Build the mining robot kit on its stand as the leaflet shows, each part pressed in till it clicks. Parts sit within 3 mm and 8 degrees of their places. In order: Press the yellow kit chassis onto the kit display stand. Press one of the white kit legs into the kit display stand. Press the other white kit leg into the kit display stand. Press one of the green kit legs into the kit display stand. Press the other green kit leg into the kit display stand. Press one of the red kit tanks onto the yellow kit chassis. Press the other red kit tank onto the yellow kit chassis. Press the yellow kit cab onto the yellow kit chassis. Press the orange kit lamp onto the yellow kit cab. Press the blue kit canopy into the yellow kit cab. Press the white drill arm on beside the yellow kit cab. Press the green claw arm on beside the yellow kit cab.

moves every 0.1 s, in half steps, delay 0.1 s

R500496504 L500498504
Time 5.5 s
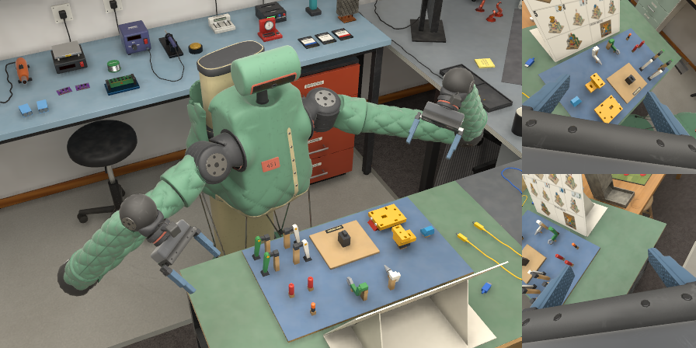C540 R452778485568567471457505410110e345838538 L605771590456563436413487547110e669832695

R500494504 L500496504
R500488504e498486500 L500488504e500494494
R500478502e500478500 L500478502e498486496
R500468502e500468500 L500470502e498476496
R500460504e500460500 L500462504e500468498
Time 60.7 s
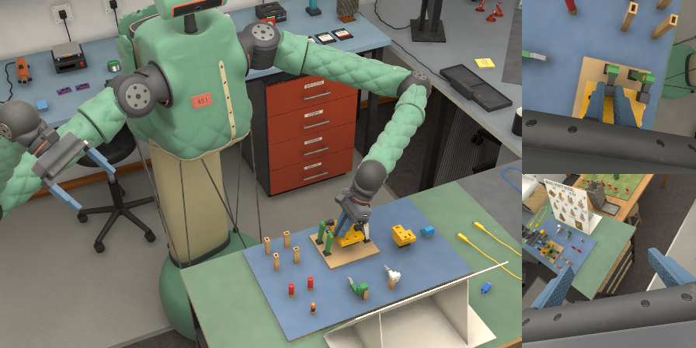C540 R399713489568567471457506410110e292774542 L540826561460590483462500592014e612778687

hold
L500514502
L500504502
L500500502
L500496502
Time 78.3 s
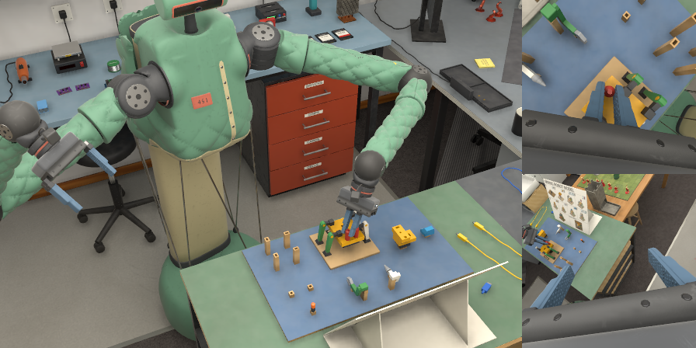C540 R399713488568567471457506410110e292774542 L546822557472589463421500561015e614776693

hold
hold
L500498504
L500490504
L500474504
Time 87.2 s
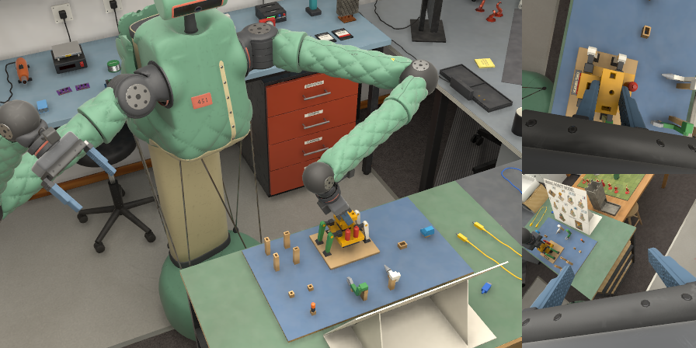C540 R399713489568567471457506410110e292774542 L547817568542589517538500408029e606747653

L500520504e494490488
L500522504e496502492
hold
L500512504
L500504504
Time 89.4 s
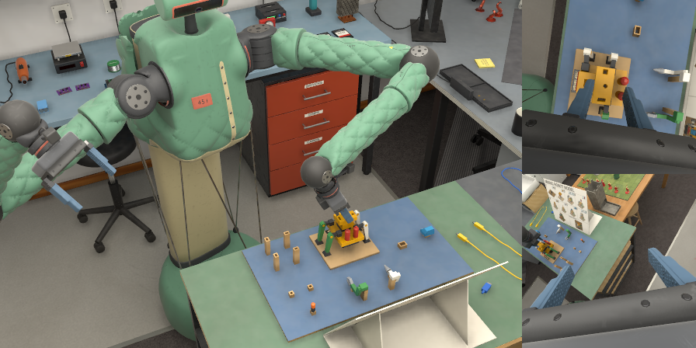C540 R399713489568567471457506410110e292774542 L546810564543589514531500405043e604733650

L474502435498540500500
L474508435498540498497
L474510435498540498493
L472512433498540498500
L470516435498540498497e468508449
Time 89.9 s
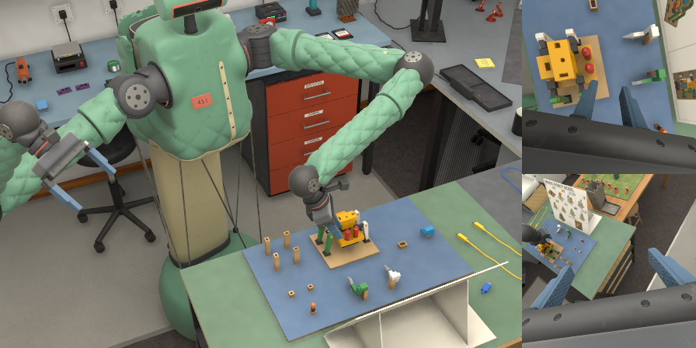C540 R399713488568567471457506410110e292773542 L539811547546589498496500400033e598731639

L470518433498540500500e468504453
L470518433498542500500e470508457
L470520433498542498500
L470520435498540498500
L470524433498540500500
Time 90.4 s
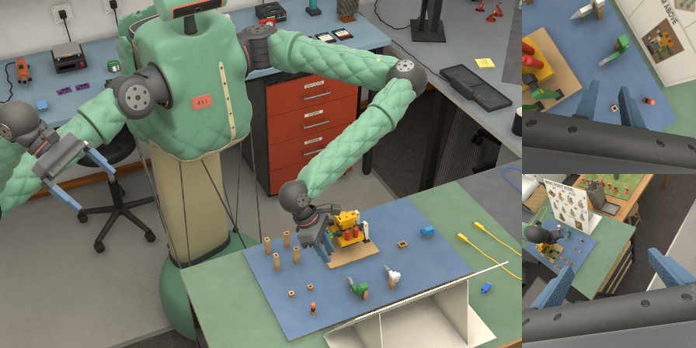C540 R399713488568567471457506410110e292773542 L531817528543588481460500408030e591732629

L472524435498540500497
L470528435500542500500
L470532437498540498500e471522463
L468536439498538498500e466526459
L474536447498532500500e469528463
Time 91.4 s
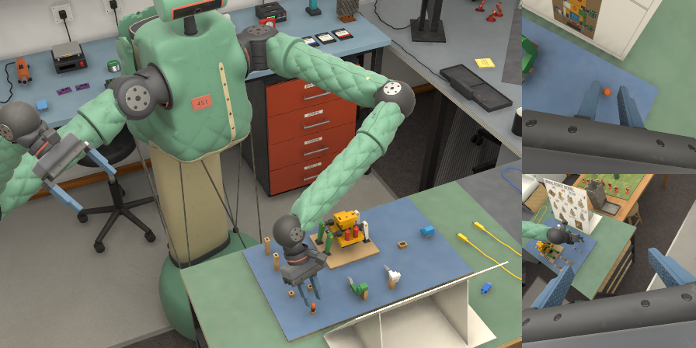C540 R399713489568567471457506410110e292773542 L519832503530588462421500439027e581741616

hold
hold
L500514504500502500500
L500530504
L502538506
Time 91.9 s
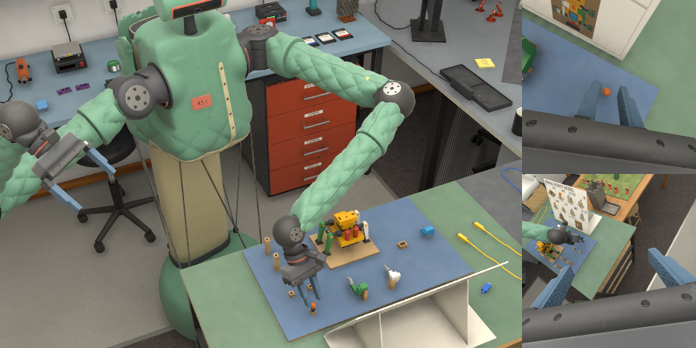C540 R399713488568567471457506410110e292773542 L519834504529588462420500439027e581742616

L502534504
L500520504
hold
hold
L500496502500500500473
hold
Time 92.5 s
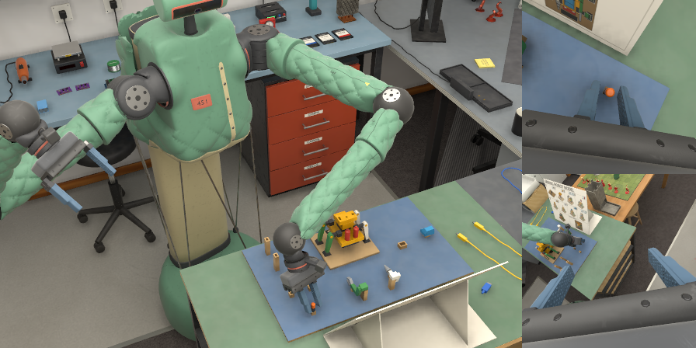C540 R399713488568567471457506410110e292773542 L519840504529588462420500439027e581746615

hold
hold
hold
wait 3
L500484504
L502468506
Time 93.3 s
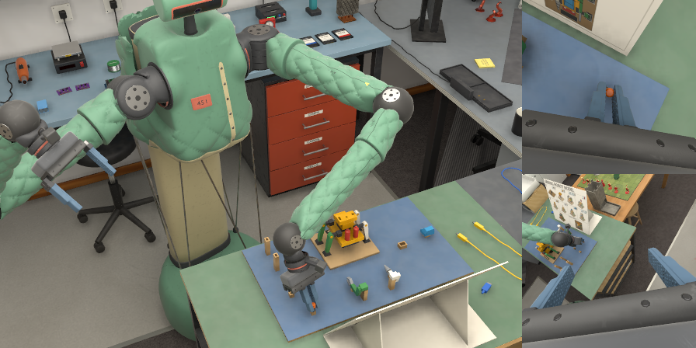C540 R399713488568567471457506410110e292773542 L519840504529588462420500439011e581746615

L509452518e506478506
L517444537e519466521
L526438559e531462537
L533442577e542468552
L539438585e546464562
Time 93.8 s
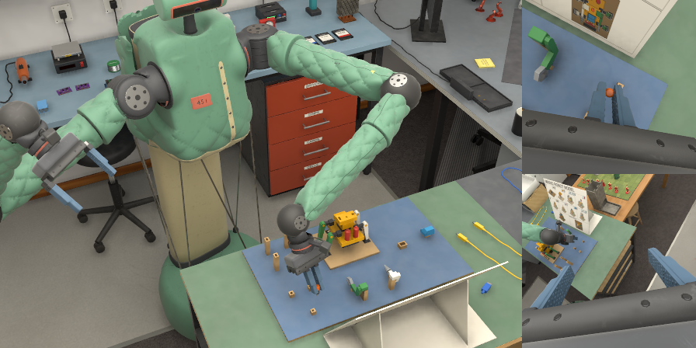C540 R399713489568567471457506410110e292773542 L524825515530587461420500440011e589736625

L539446589e549470570
L541450591e545472570
L541450593e545472576
L541452595e543474580
L541458595e541480585
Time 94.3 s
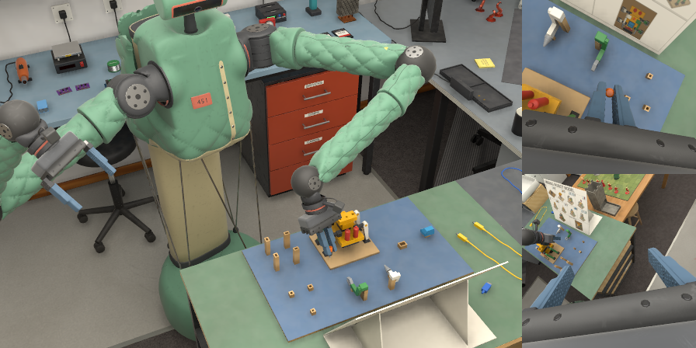C540 R399713488568567471457506410110e292773542 L533814535529587461420500440011e600729642

L544460596e537482587
L546462596e535486591
L541472593e533490591
L539480585e529496587
L528494563e520504561
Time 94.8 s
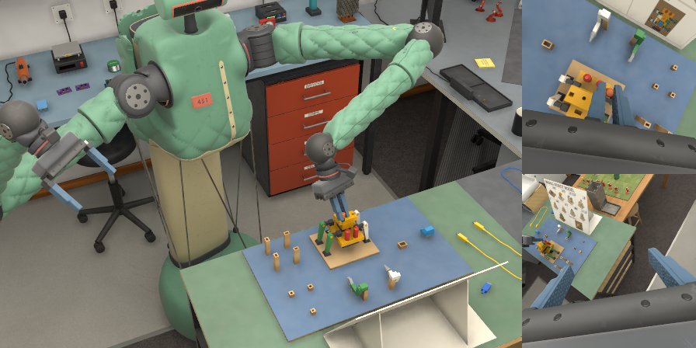C540 R399713489568567471457506410110e292774542 L544805559529587461420500440011e610723668

L517506539e509506530
L507508518
hold
hold
hold
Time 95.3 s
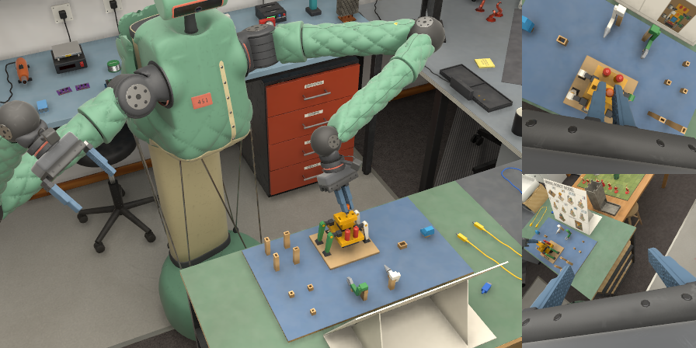C540 R399713488568567472457506410110e292774542 L547806566529588462420500439011e613724677

hold
hold
L502498504
hold
hold
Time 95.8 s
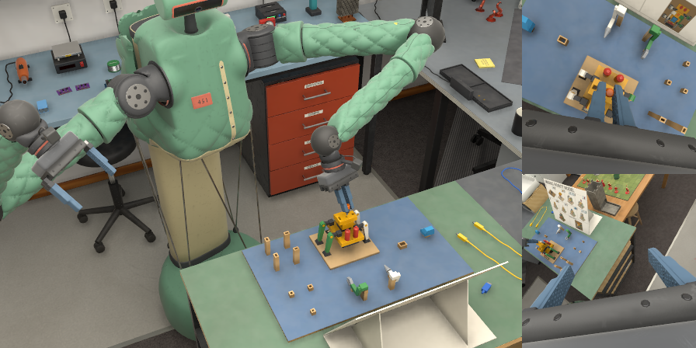C540 R399713489568567471457506410110e292774542 L547806566529588462420500439011e613724678

L500496504
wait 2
L500500502
L498504502498498502500
L498510504
L500516504
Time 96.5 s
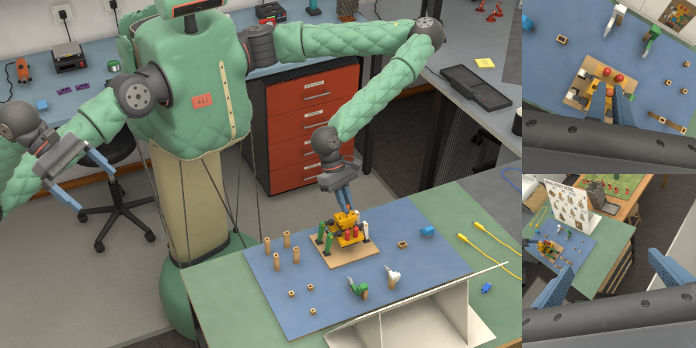C540 R399713488568567471457506410110e292774542 L547807566529588462421499439011e613725678

L500518504
L500516502
L500510504
L500502504
hold
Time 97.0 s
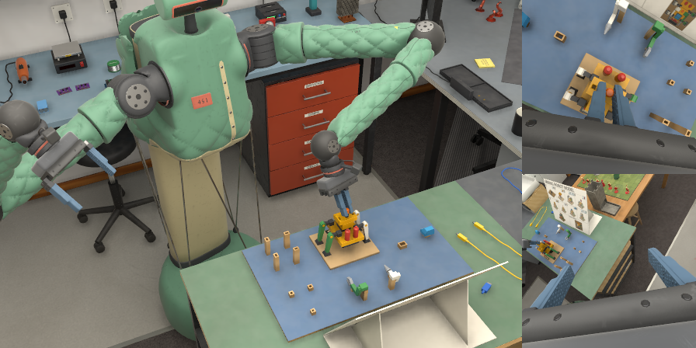C540 R399713488568567471457506410110e292774542 L547810566529587461421499439011e613727677

hold
L500506504
L500510504
L500516504
L500520504
L500520504
hold
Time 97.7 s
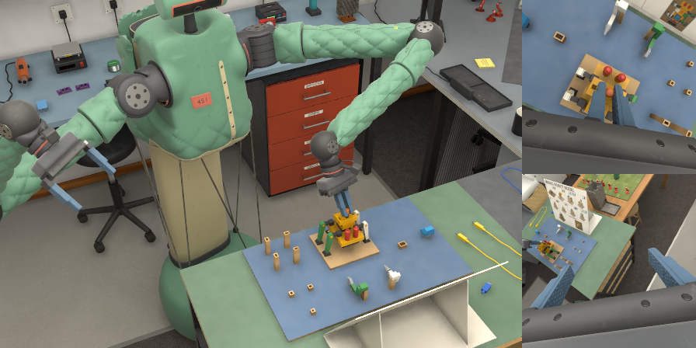C540 R399713489568567471457506410110e292774542 L547811566530587461421499439011e613728677

L500512504
L500504504e496496488
L500500504e498494492
L500496504
hold
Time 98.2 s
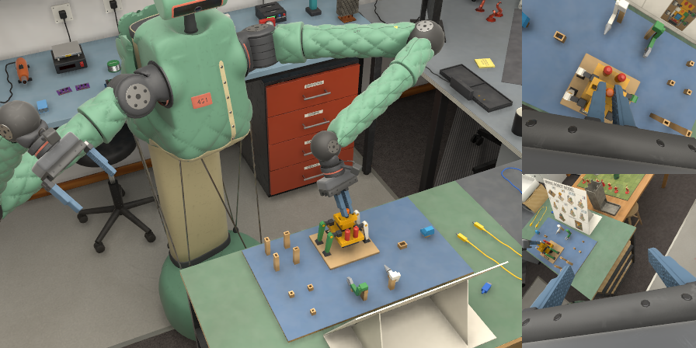C540 R399713488568567471457506410110e292774542 L547811566529588461421499439011e613727677

hold
hold
hold
L500496504500500500517
hold
hold
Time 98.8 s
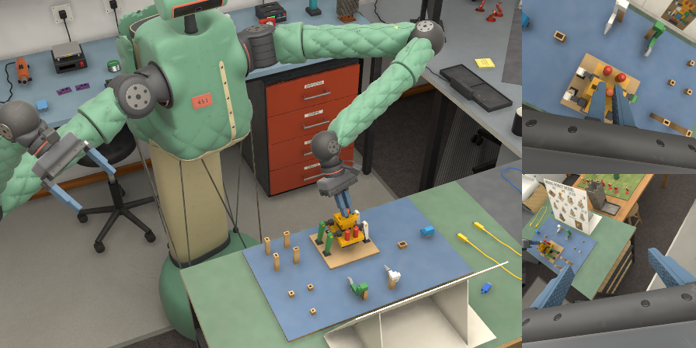C540 R399713488568567471457506410110e292774542 L547811566529588462421500439011e613727677

hold
L500494502
L500480502
L504464504
L518456505500502500500
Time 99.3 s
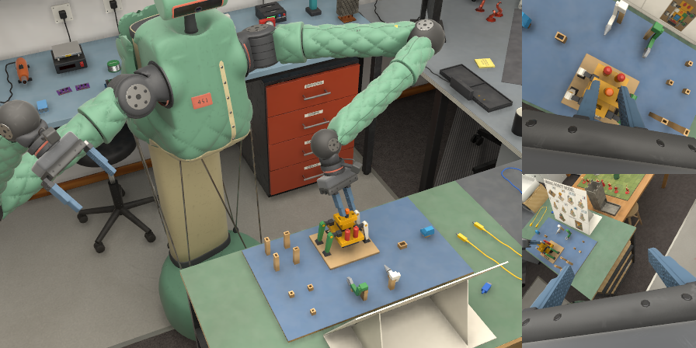C540 R399713488568567471457506410110e292774542 L547807566529588462421500439028e613725678

L540460509500506500506
L571480513500508500500e512496562
L595504519502510502509e513510572
L603524520502512502500e513520574
L601532518500512500506e510524568
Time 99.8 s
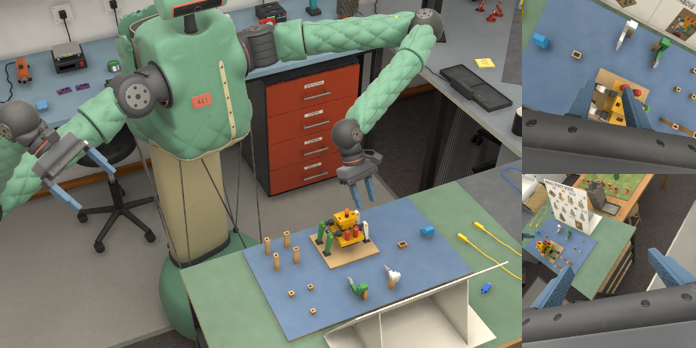C540 R399713489568567471457506410110e292773542 L563804569526588461417500444041e615724692

L601538518500512500500e508528562
L599540516500512500500e506528554
L595542517500512500500e504526544
L595546517500510500500e503526540
L595552519502510500500e503528534
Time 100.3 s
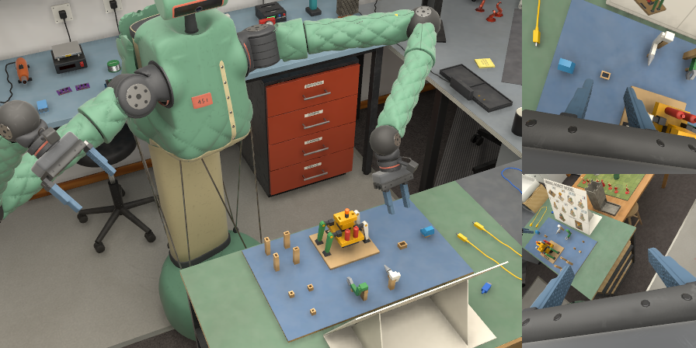C540 R399713488568567471457506410110e292774542 L589815573521589459411500454047e617730709

L591556519502510500500e503526524
L585558515500510500500e503524516
L568554511500508500500e500522502
L544548510e502520496
L522534507500502500500e502516492
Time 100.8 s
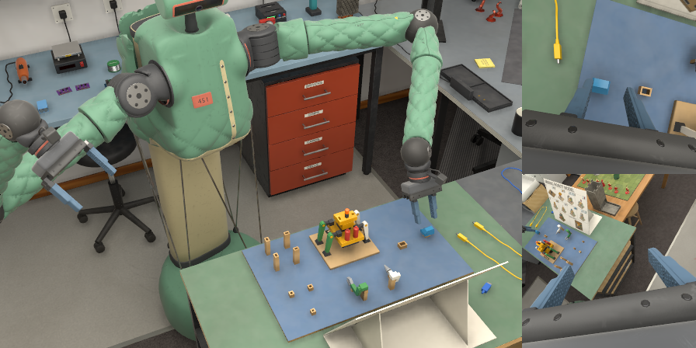C540 R399714488568567472457506410110e292775542 L611831577517589459408500461047e618738717

L508510502
L500508504
hold
hold
hold
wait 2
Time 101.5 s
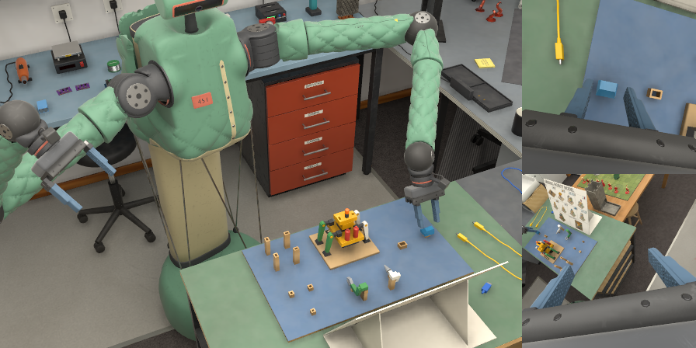C540 R399713488568567471457506410110e293774542 L612833577517589458408500461047e618738717

L500498502
hold
L500498502
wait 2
L500514504
L500530504
L500536504
L500532502
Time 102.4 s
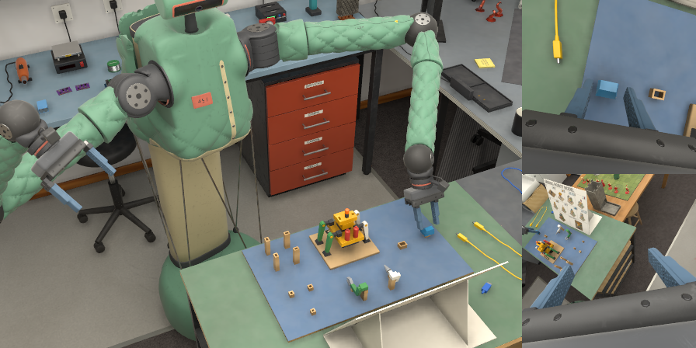C540 R399713488568567471457506410110e293774542 L612836577517589458408500461047e618740716

L502518502
hold
hold
L498498504500502500460
L500498504500500500460
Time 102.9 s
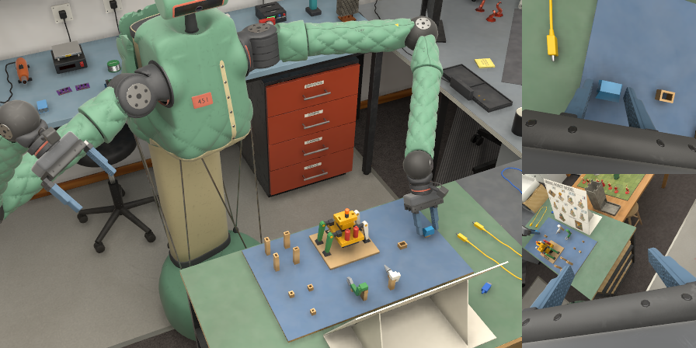C540 R399713488568567471457506410110e293774542 L612841577517589458408500461047e618742715

L500498502500500500460
L500498502500500500467
hold
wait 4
L500484502
L498468502e500486494
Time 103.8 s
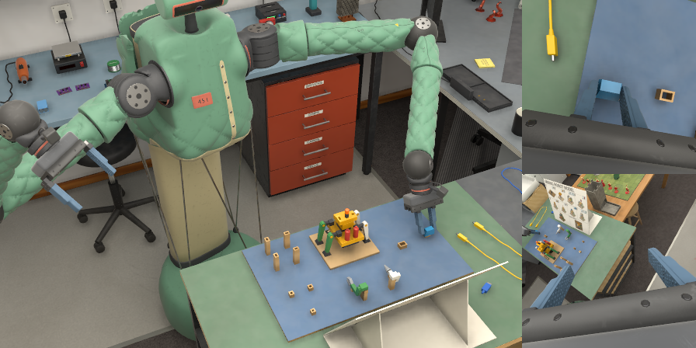C540 R399713488568567471457506410110e293774542 L612841577517589458408500462033e618742715

L484450503e500476498
L466438501
L444426500
L430426501
L418426499e499472482
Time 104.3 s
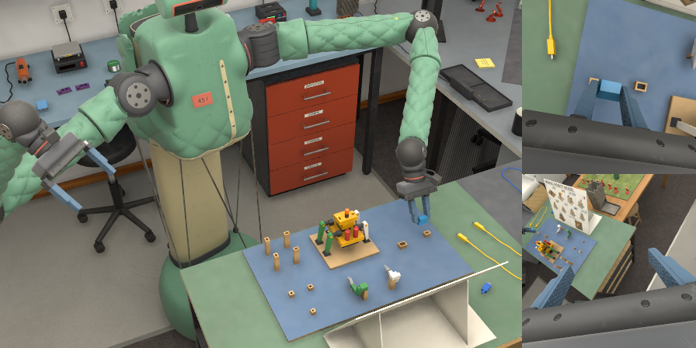C540 R399713489568567471457506410110e293774542 L603826576517589458408500462033e618737717

L414432499e499470476
L410436499e499472468
L406436499e499470464
L404444500e498472456
L404450500e498476452
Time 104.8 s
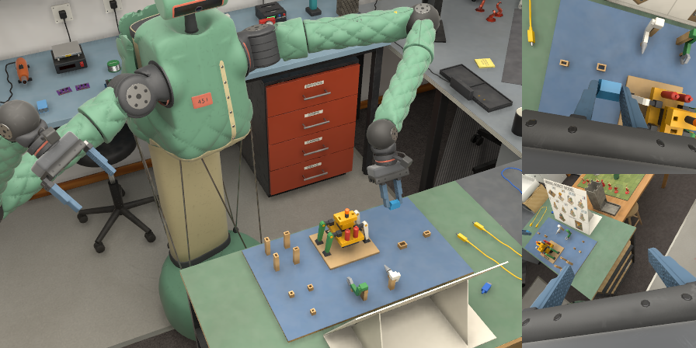C540 R399713488568567471457506410110e292774542 L577808575517589458408500462033e617728711

L398454498e496478438
L396464498e493474430
L394484500e493480424
L400504500e491496416
L422530501e495512428
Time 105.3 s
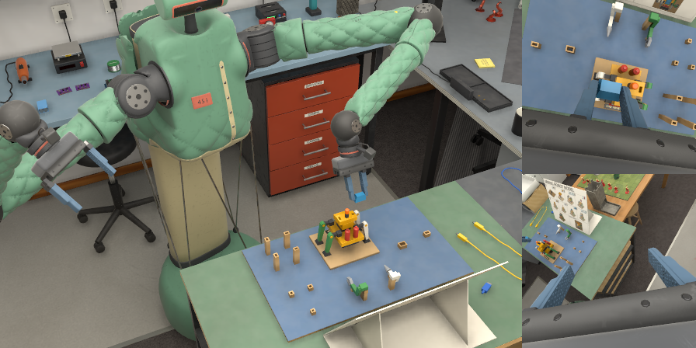C540 R399713488568567471457506410110e292774542 L553802574518589458408500462033e616723699

L452548502e496526442
L480542503e501526470
L494526504e497518478
L500510504e502508492
Le498504488
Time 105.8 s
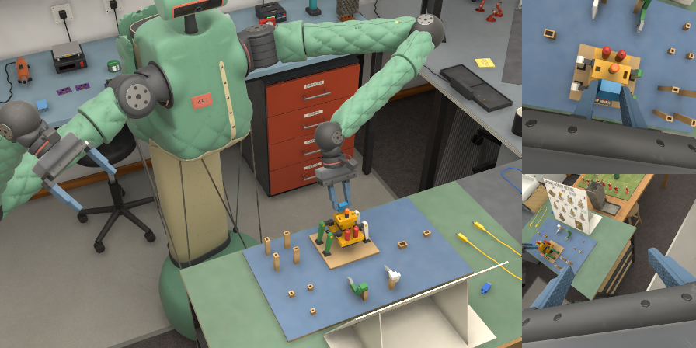C540 R399713489568567471457506410110e292774542 L544811574517589458408500462033e615727688

hold
hold
L500500502
L502506504
L502512504
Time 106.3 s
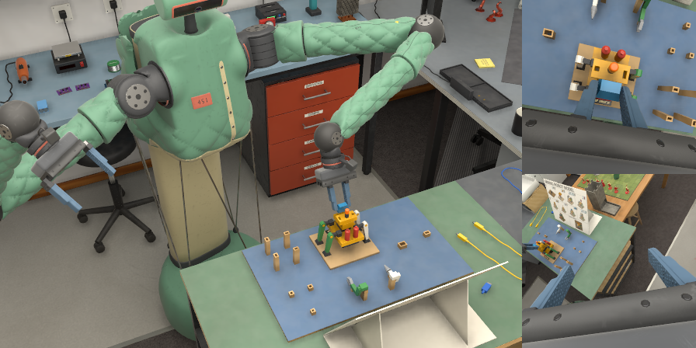C540 R399713488568567471457506410110e292774542 L543812574517589458408500462033e615727687

L500516504
L500518502
L500520502
L500520502
L500518504e500508488
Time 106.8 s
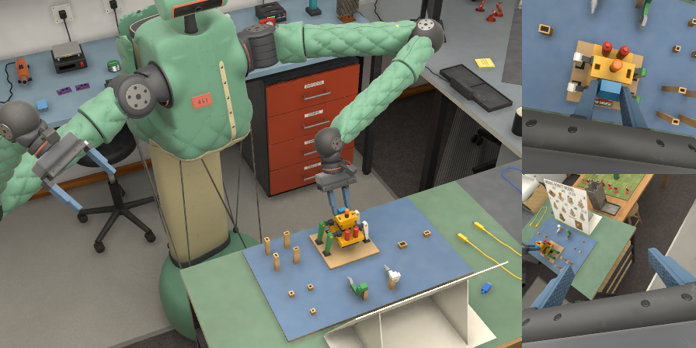C540 R399713488568567471457506410110e292774542 L544816574517589458408500462033e615730686

hold
hold
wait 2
L500506502
L500512502
L500516502
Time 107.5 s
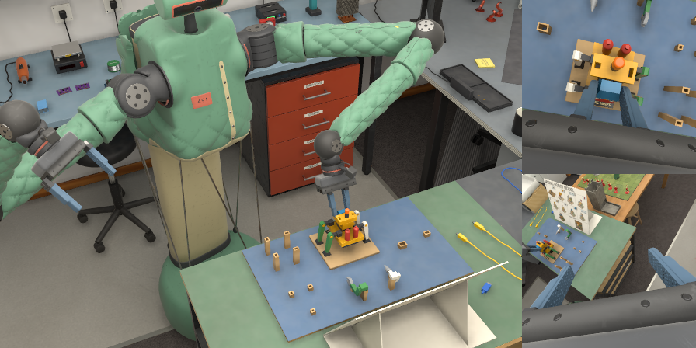C540 R399713489568567471457506410110e292774542 L544818574517589458408500462033e615731686

L500522502
L500522502
hold
L500514502
L500506502
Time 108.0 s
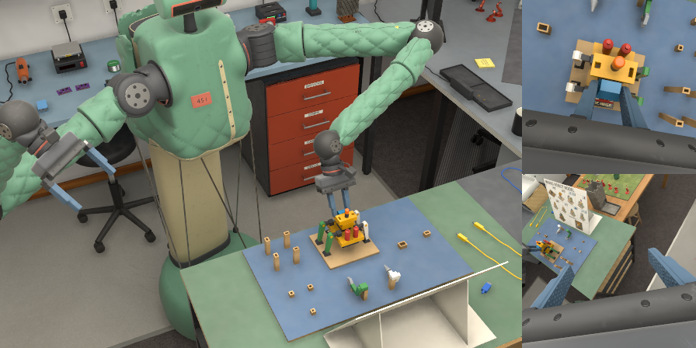C540 R399713489568567471457506410110e292774542 L544818574518589457408500462033e615731686

L500500502
L500496502
hold
hold
hold
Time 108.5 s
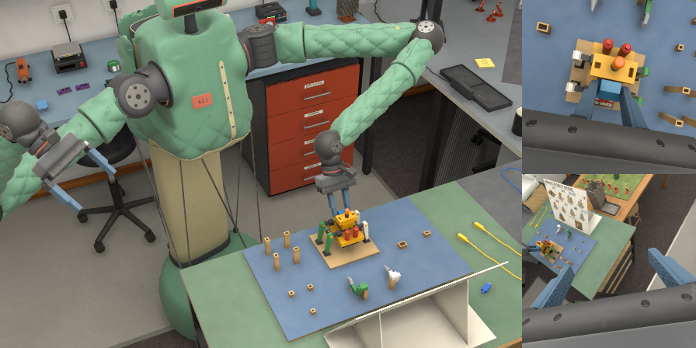C540 R399713488568567471457506410110e292774542 L544818574517589458408500462033e615731686

hold
L500496504500500500515
hold
hold
hold
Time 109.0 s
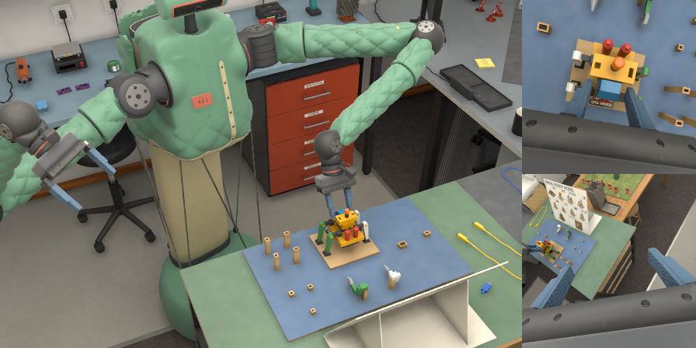C540 R399713488568567471457506410110e292774542 L544818574518589458408500462048e616731686

L500496502
L500482502e500488496
L500464502500502500500e498478500
L504444496500506500500e498468506
L510436490500512500500e498470512
L519440475498522500500e496472512
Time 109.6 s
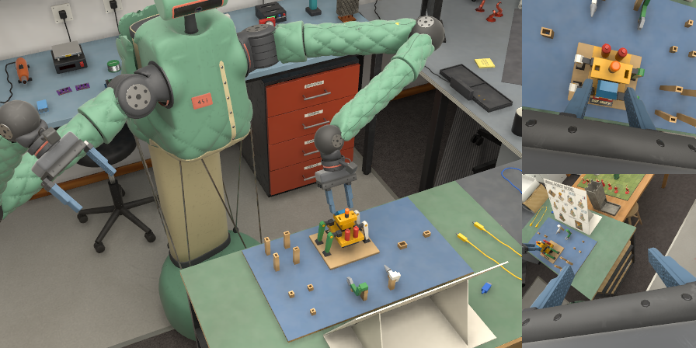C540 R399713488568567471457506410110e292774542 L544812574517589458407500463048e615727687

L525460465498532502497e498482512
L527478459498538502500
L529486459498538500500
L529494459498538500497
L527498461498538500494
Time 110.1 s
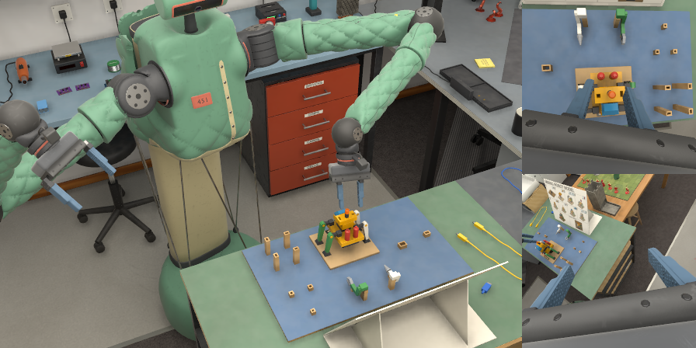C540 R399713488568567471457506410110e292774542 L550802564504589454400500491045e615722692

L527504463498538500500e499506486
L529506463498538500497e497508478
L529508461498538500500e499514476
L529510461498538500497e499522470
L527514463500538500500e499526466
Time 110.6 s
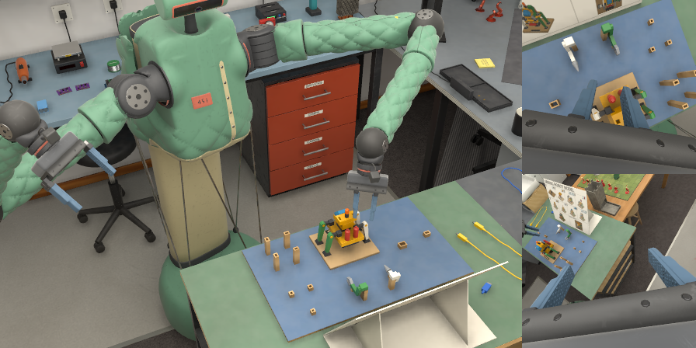C540 R399713488568567471457506410110e292774542 L557804553488589455403499525036e615724690

L527516463500538500500e499530464
L527516463498538502500e496536458
L529518463498538500500
L527522465498538500500
L529522463498538500500
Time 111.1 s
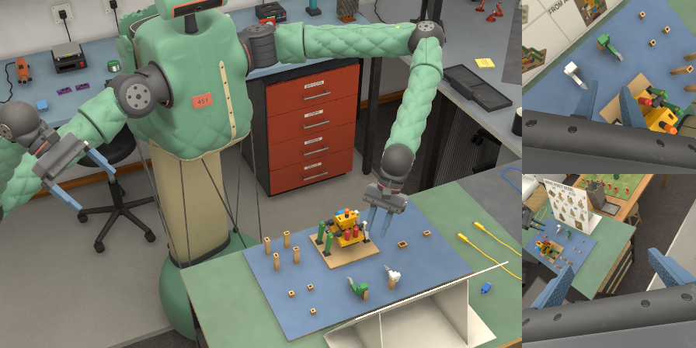C540 R399713488568567471457506410110e292774542 L564809543473588462417499556033e615731682

L529526465498538500500
L529528465498538500500
L529532465498538500500
L529536465498536500500
L527542467498534500500
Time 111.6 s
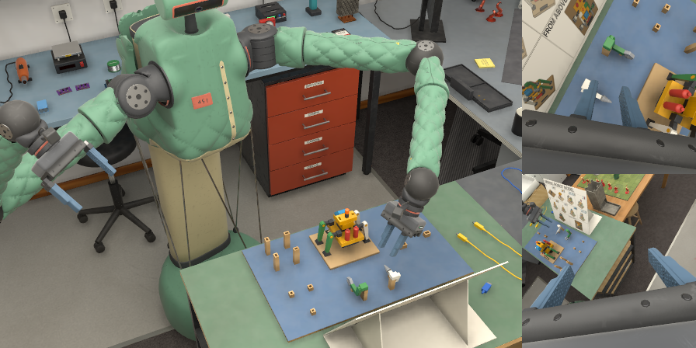C540 R399713488568567471457506410110e292774542 L572816533461588472441499581033e613742671

L525546471500532500500e476542435
L515540483500520500500e480532449
L510528494500510498500e485522465
Re500494500 L504514502
Le493512484
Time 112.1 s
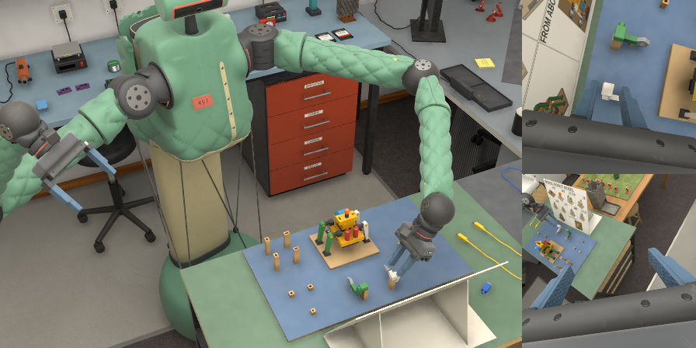C540 R399713488568567472457506410110e293774542 L577827526455588482461499592033e609751660

hold
L502490500498500500500
L500496502
L500502504
L500510504
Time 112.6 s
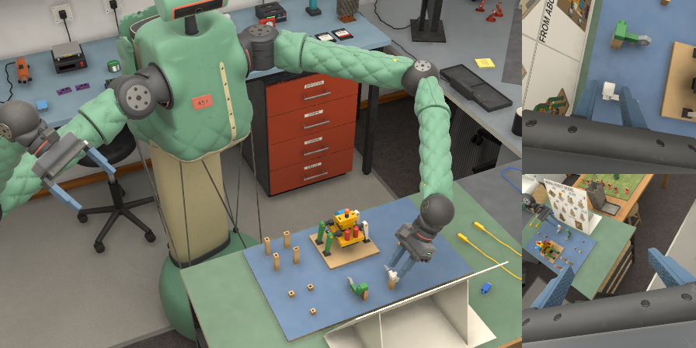C540 R399713488568567471457506410110e292773542 L577828526456588482462500592033e609751660

L500518504
L498520504
L500518502
L500510502
hold
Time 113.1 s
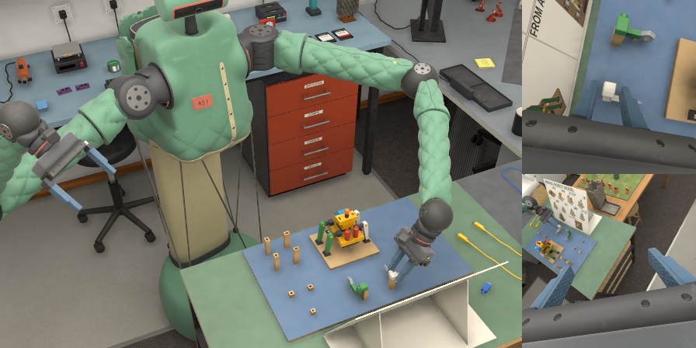C540 R399713488568567471457506410110e292774542 L577832526456588482462500592033e609754660

hold
L500498504500500500467
hold
hold
hold
hold
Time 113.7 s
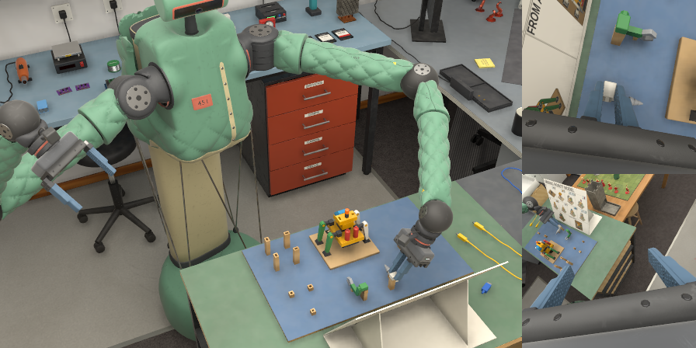C540 R399713488568567471457506410110e292774542 L577833526456588482462500592017e609754660

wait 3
L500484502
L500470502
L498450506e498478492
L495434514e502470502
L487420528e505464516
